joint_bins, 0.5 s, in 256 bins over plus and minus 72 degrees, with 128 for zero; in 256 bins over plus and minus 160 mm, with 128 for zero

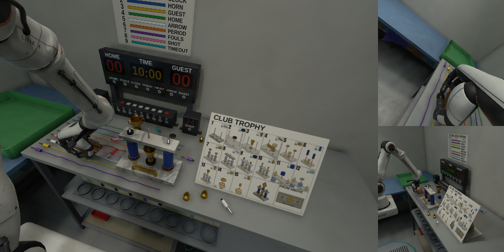R joints -19 24 122 55 45 -137, 463 288 43, 1 3 -100, 3 100 3, 8, tips 24 46 154, 25 87 156, 9 64 89, -14 61 79, -31 59 72. Torso joints 574. Base. Camera 92 -240 634, 77 16 -62, 26 -96 8

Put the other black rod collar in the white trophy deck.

135 99 134 107 133 165 0 128 129 128 128 128 128 128 128 128 128 128 128 128 128 128 128 128 128 128
